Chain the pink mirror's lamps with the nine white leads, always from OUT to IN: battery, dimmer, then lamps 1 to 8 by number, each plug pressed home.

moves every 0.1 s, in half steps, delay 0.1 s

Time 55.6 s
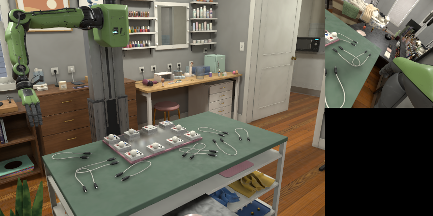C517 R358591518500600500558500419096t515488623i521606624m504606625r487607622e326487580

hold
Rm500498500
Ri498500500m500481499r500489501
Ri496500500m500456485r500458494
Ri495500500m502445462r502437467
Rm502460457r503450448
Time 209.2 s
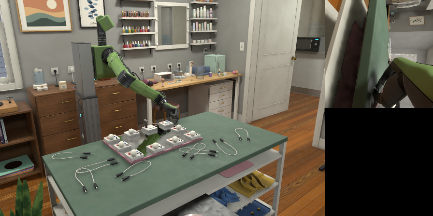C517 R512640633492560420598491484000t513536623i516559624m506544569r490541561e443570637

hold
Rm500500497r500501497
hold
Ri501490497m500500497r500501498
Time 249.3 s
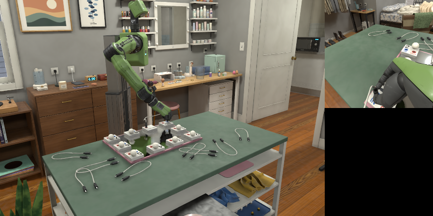C517 R503629623518583553581518444005t512533624i516561625m507545563r490543556e429529621

Rm499499507r500497506
Rm499500505r500498508
R501500502m500500503
Ri499500500m500500502r500500504
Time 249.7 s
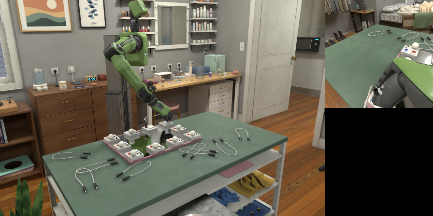C517 R503629623518583553581518444008t514530624i516564625m506543569r490540563e429529621

Rm500500502
Rt501499500m500500502
Rm500500502
R501498502t501501500i500498500m500501503
R501496504500494500500t501503500i501496499
R501494504500490500500t500501500i500498500
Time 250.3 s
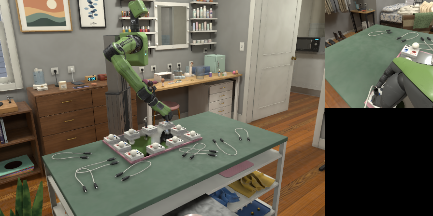C517 R503629623518583553581518444008t515530624i515564625m507543573r490540566e429529621

R500496503500492500500t500503501i500497501
Ri500498501
Rt500503500i501495500
Rt500505500i501493500
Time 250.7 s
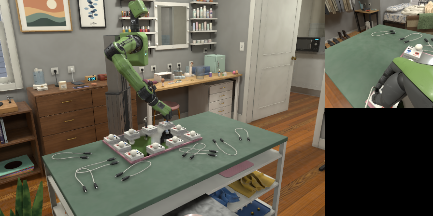C517 R503628623516583553583518448004t515533625i515560626m506544574r490540566e430528621

Rt500502500i500498500
Rt501507498i501493497m500500499
Rt501514495i502487494m500500497r500500497
Rt502518493i503483492
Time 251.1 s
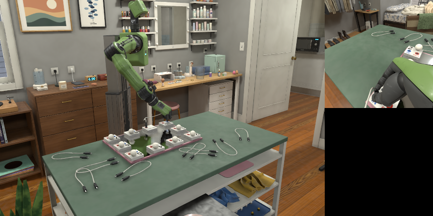C517 R503628623516583553583518448002t515534625i516558626m506544574r490540566e430528621

Ri503483493m500500497r500500497
Rm500500497r500500497
Rm500500497
Rm500500497r500500497
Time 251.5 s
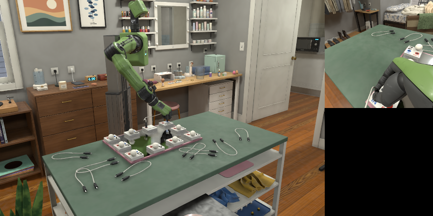C517 R503628623516583553583518448000t515536624i516557625m507544570r490540562e430529621

hold
Rm500500497r500501497
R498500501500502500500
R498502501500504500500m500500497r500501498
R498502501500506500500
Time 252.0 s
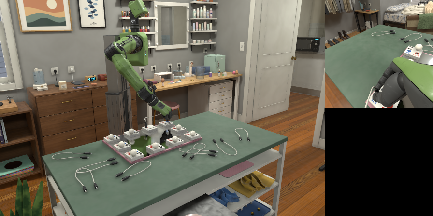C517 R503628623516583553583518447000t515536624i516557625m507544566r490541558e430529621

R498502501500506500500m500501498r500501499
hold
hold
hold
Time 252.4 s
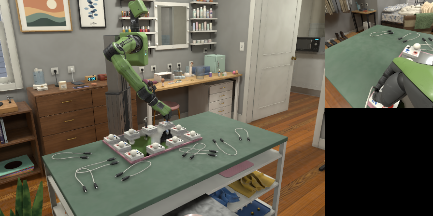C517 R504628624518583553581518445000t515536624i516557625m507545563r490542556e429529621

R499504498500504500500t502518493i503481492r500501499
R497506497500506500500t502519493i503480492
hold
R499504498501502502500
